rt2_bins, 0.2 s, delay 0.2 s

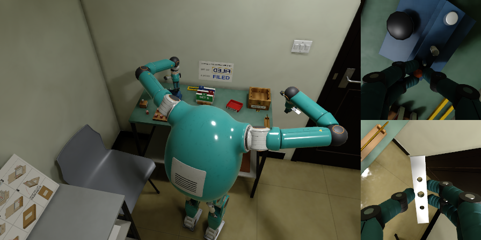R 501 -322 225, 55 -11 -83, 74 -40 55, 13, tips 0 -16 145, 12 14 147, -12 15 147. L 479 483 95, -1 1 -100, 72 69 0, 3, tips 0 10 145, 12 -11 147, -12 -10 147. Base. Camera -775 -342 1257, 60 38 -70, 50 -86 -4

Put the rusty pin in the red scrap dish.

0 128 128 128 128 128 128 254 128 128 128 128 128 128 128 128 128 128 128 138 128 128 128 255 128 128 128 128 128 128 128 128 128 128 128 128
